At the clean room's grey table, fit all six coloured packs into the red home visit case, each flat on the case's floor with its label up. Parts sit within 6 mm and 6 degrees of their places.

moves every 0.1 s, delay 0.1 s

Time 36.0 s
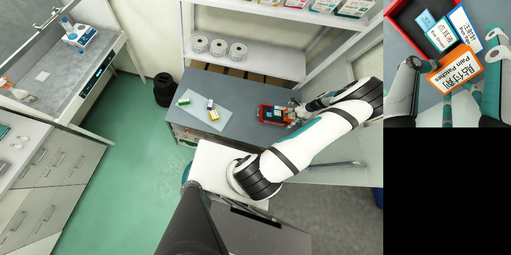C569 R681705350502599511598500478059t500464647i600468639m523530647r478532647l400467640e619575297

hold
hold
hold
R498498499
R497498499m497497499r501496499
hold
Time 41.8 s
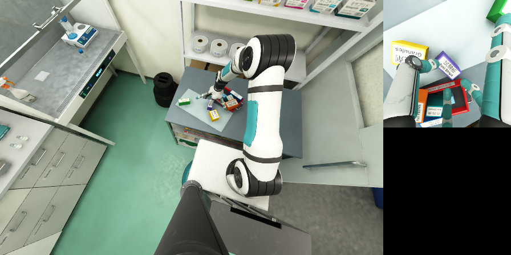C569 R535706386490599503528500596058t500463647i611464631m522530647r478530647l387463629e548562322

R438499514501479501500
R438500513500480501500
R441502513500481500500
R446506512500484500500
R455511510500488501500
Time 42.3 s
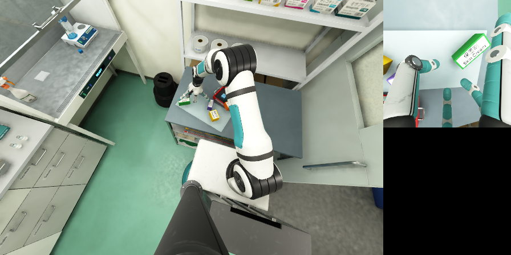C569 R502707394490599498492501600058t500463647i611464631m522530647r478530647l387463629e531573325

R472516506501492501500
R487514502501495501500
R496507499
hold
hold
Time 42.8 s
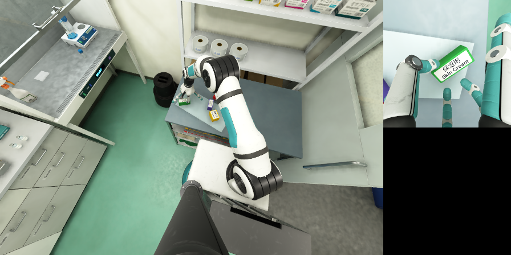C569 R493713395489599498483500599058t500463647i611464631m522530647r478530647l387463629e526581327

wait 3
R502498499
R503498499
hold
hold
R500507498t500501500i502499498m499499500r500499500
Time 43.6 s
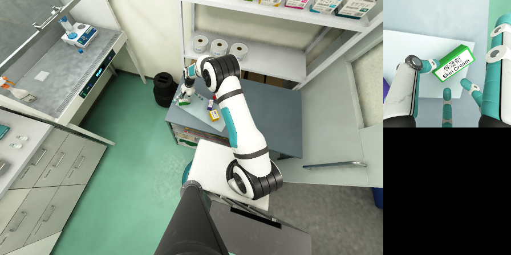C569 R494713396489599498483500599058t500463647i611464631m522530647r478530647l387463629e527580327

R500515498t500505500m497497500r503496500
R501516498t500506500m497496500r503495500
R501512498t500506500m497496500r503495500
R501506499t500506500m497496500r503495500
Rt500506500m497496500r503495500
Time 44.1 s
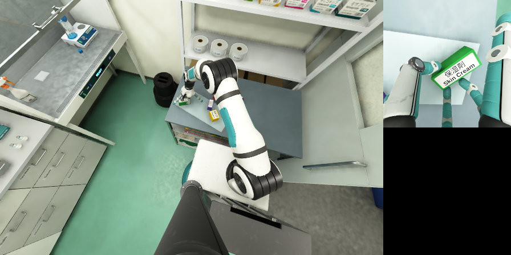C569 R494720395489599498483500599047t500470647i611464631m519526647r481525647l387463629e526585328

Rt500506500m497496500r504495500
Rt500500499m497496500r502498500
Rm499498500r501500499
Rt500505498i500500499m498497499r503496498l502500502
Rt500508498i498501502m499498498l505501504
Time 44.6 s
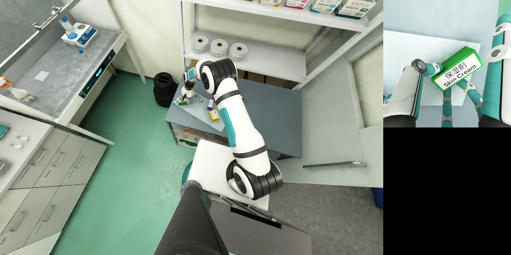C569 R494720395489599498483500599040t500472647i611464631m516522647r484523647l387463629e526585329

Rt500507498i497501503l506502505
Rt500505498i497501502r502496498l505502505
Ri498501502m498497499r502495498l506502505
R501496498i498500501l506502505
R501487498i496501503l503501503
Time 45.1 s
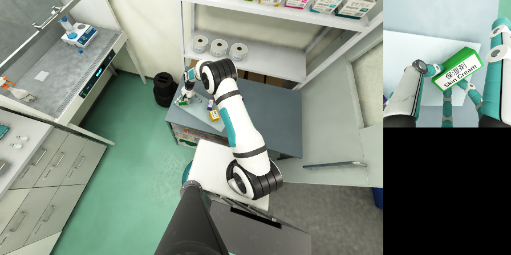C569 R494720395489599498483500599038t500474647i607465635m516523646r484522647l395466636e526585328

R504476498i497501502
R514466496500504500500i496501503l499500499
R527461492500509500500i497501502l498499498
R541467488500516500500
R552477485500523500500
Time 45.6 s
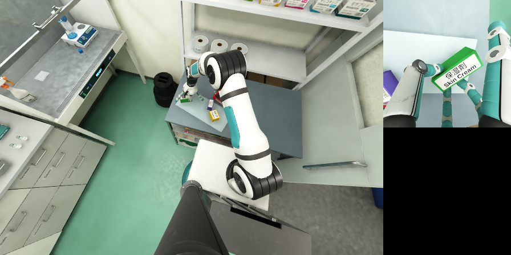C569 R502705393489599500493499600038t500474647i602467638m516522647r484522647l398467639e533569323

R556487484500531500500i498501501l496499497
R557494484500536500500
R558498483499538500500
R558498483500539500500
R557498484500539500500
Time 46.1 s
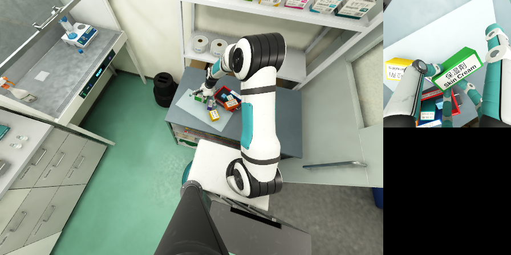C569 R533700385490599506554500584038t500474647i599468639m516522647r484522647l396466637e548557318

R557499484500538499500
R558499484500538499500
R557499484500539499500
R557499483500539500500
R557499484500539500500
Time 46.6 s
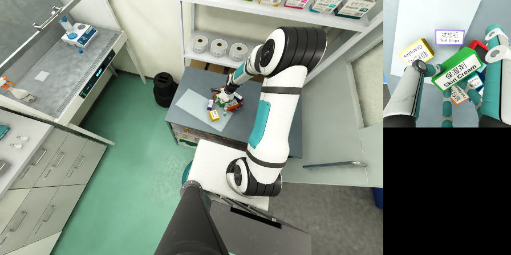C569 R564700377497599511597500525038t500474647i599468639m516522647r484522647l396466637e563552314

R558499484500539499500
R558499484500539499500
R557499484500539499500
R557499484500539499500
R557499484500539499500
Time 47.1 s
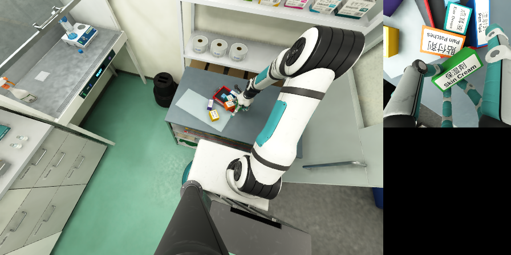C569 R596700368506599510588500452038t500474647i599468639m516522647r484522647l396466637e577551310

R558499484499539499500
R558499485499539499500
R558499485500538499500
R558499485500538499500
R557500485500538499500
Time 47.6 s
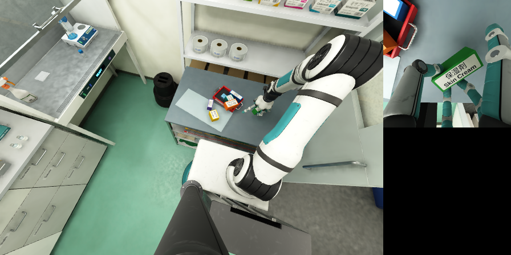C569 R628700359511599503532499405038t500474647i599468639m516522647r484522647l396466637e591555307

R554502486500533499500
R549505487500526500500
R536508490500519500500
R521510493500512499500
R509507497500505499500
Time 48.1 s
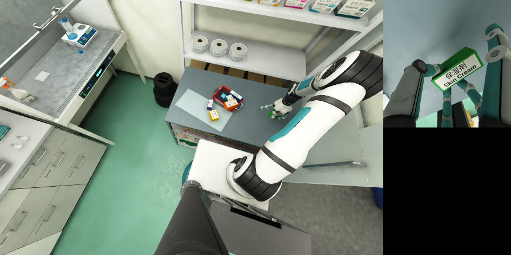C569 R652704353511599497482499402038t500474647i599468639m516522647r484522647l396466637e603564305

R501502499500501499500
hold
R499498499
hold
hold
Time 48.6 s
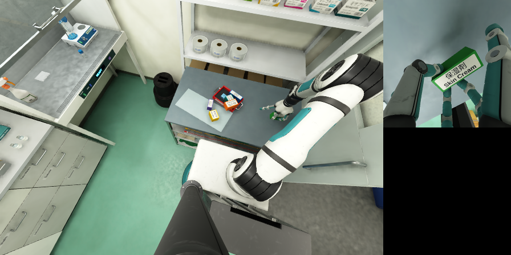C569 R654705352512599497479499402038t500474647i599468639m516522647r484522647l396466637e604564305

R499499500
R498499500
hold
hold
hold
R489503503500491500500
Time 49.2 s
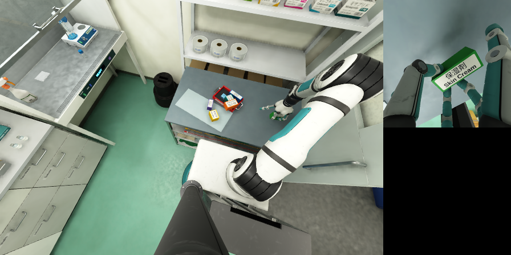C569 R654705353512599497479499402038t500474647i599468639m516522647r484522647l396466637e603564306

R479510508500482500500
R478524509500477499500
R483535507500475499500
R490534502500476500500
R497523500501480500500
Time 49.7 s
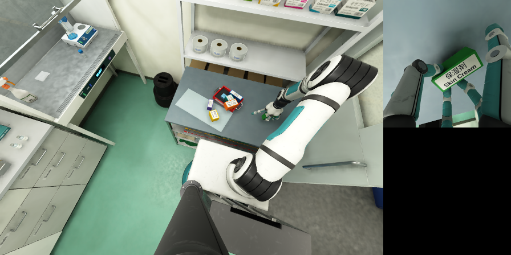C569 R645719356513599501521498402038t500474647i599468639m516522647r484522647l396466637e603571311

R500511499501488500500
hold
hold
hold
Rt500503499m499498499r501496499
Rt500501500m500499500r500499500l499500500
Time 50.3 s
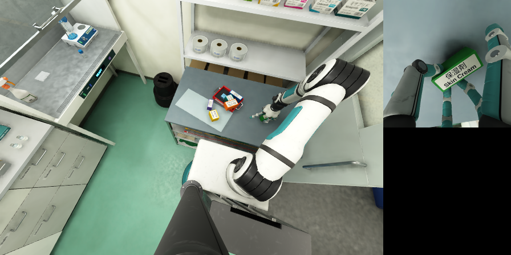C569 R645722357513599503531499405038t500474647i599468639m516522647r484522647l396466637e604573312

Rt500499500m500501500r500501500
Rm501501500r500501500
Rr499501500l500500501
Rt500499500m501501500r499501500
Rt500497500m502502500r498502500
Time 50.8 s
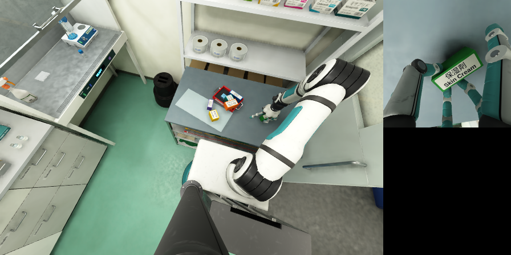C569 R645722357513599503531499405041t500473647i599468639m517524647r483524647l395466637e603573312

Rt500492500i504499497m504505500r496505500l498499498
Rt500491500i509497494m505506500r495506500l495498496
Ri509497493l492497493
Ri508497493
Ri505498495l494498494
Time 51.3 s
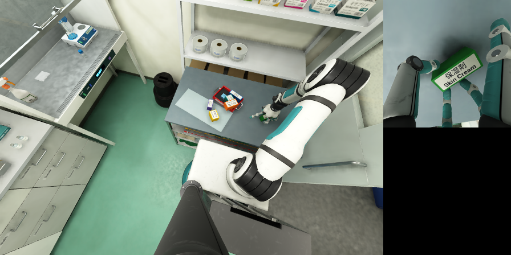C569 R645722357513599503531499405057t500463647i607465634m521530647r479529647l393465635e603573312

Ri504498496l496499497
Ri503499498l496499496
hold
Rl497499497
hold
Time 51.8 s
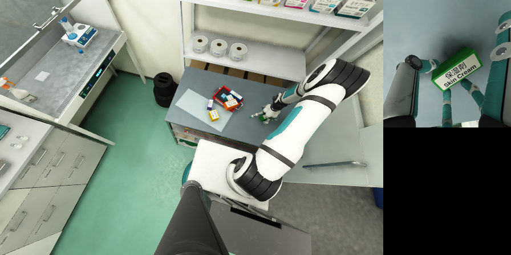C569 R645722357513599503531499405059t500463647i613463629m522530647r478530647l389464631e603573312

hold
R499486499t500498500m502502500r499502500
R499472499t500494500m504505500r497505500
R495462500t500491500m505507500r495507500
R488459503t500492500m505506500r495507500
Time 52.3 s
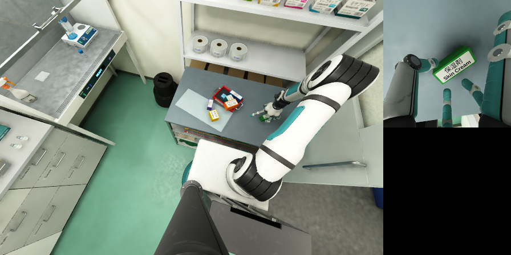C569 R644712357513599503531499405069t500457647i613463629m525534647r476534647l387463629e600565309

R472461510499499501500
R457469515499499503500r498502499
R447481519499499503500
R443492520499499503500
R441498520499499504500
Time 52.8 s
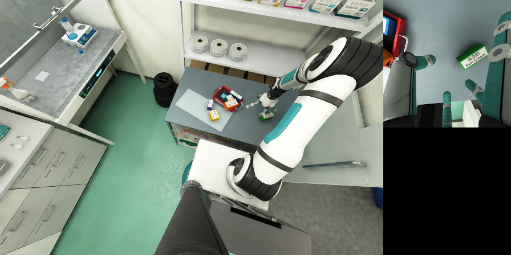C569 R621698366509600502532499405078t500453647i613463629m528538647r472538646l387463629e586555309

R442500520499499504500
R442500521500500503500
R443502520500499503500
R447506518499499504500
R455511515499499504500
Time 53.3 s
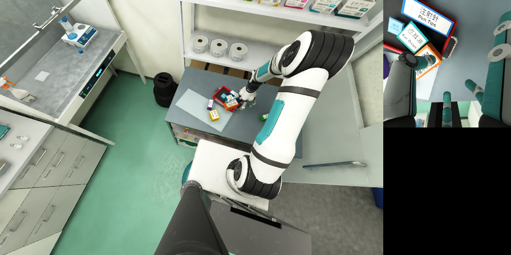C569 R589699377504600500534499406079t500453647i613463629m528538647r472538646l387463629e572556316

R470515510500499503500
R485516505
R495509501500500502500
R499502499
hold
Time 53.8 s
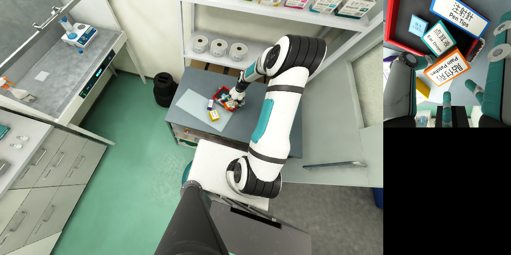C569 R580706380500600499535499406079t500453647i613463629m528538647r472538646l387463629e568561320

hold
R501499499
hold
R502499499
hold
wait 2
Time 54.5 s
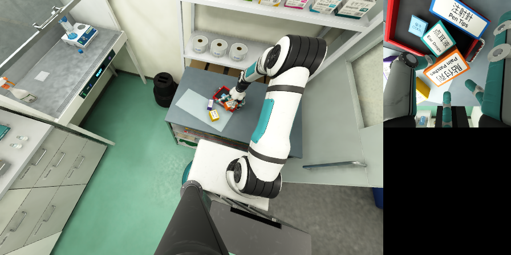C569 R580706381500600500535500406079t500453647i613463629m528538647r472538646l387463629e569561320

R501507500t500504499m497497499r502498500
R501515500501499500500t500506499m496496499r503496500
R501516500
R501512499t500505500m497496500r503496500
R501506498t500504500r503496500
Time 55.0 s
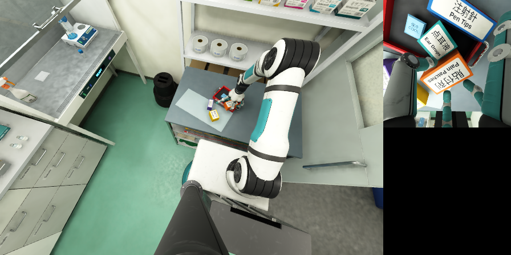C569 R580712381500600500535500406068t500459646i613463629m524534646r475534646l387463629e569566323

Rt500504500m498497500
Rt500504500m498497500r503496500
Rt500504500m498497500r503496500
Rt500499500m498497500r500500501
Rt500502499m499499499r501498499l501500501
Rt500503499i497501503m499498499l505502504
Rt500505499i496501504r502497499l506502505
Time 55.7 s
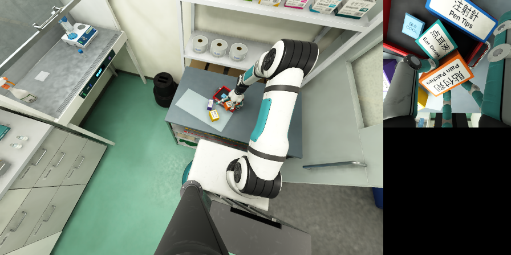C569 R580713381500600500535500406060t500462646i612463630m522531646r478531646l388464630e569566323

Ri495502504l506502505
Ri496501503l505501504
R501497499t500503499i497501502l505501504
R503488498i495502504l504501503
R509479497
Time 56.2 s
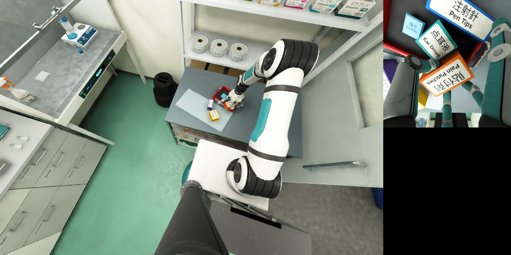C569 R581711381500600500535500406059t500463646i606466635m522531646r478531647l397466637e569564322

R527481493500499500500
R546488490500498500500
R556494488500496500500
R558498488500495500500
R557504487500494500500
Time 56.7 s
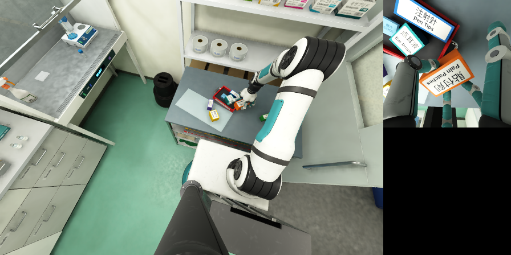C569 R604705376500600500540501409059t500463646i602467638m522531646r478531647l397466637e581562317

R554511487500494500500
R543524490500494500500
R529533493500495499500
R514531496500496499500
R503522498500496499500
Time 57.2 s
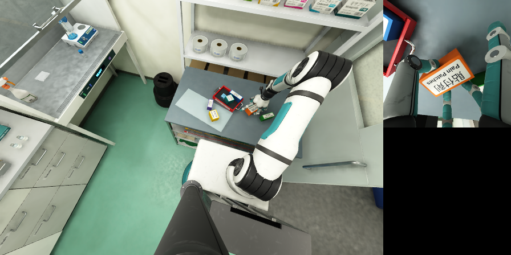C569 R624718372499600500550500413059t500463646i602467638m522531646r478531647l397466637e594574319

R499510499
R499502499
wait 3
Ri499500500r500498500
Rt500501500i499500500m500499500r500499500
Rt500499500i501500500m500501500r500501500
Ri501500500m501501500
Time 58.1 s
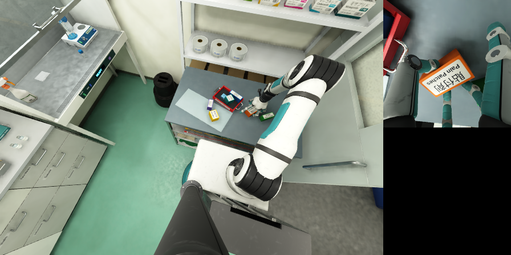C569 R624721372500600500551500414060t500463646i601467638m522531646r478531647l397466637e594576320

Rt500499500r499501500
Rt500499500m501501500r499501500
Rt500496500m502503500r498502500
Rt500493500i504499497m504506500r496505500l497499498
Rt500492500i507498494m504506500r495506500l493498495
Ri508497493m503504500l492498494
